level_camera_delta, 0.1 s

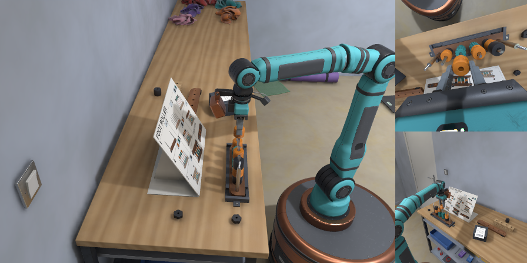R 156 780 1112, 0 100 0, -7 0 -100, 38. Base. Camera 1824, 0 58 81, 100 0 0

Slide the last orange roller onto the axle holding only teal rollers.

R500505501500500500490 B500500500
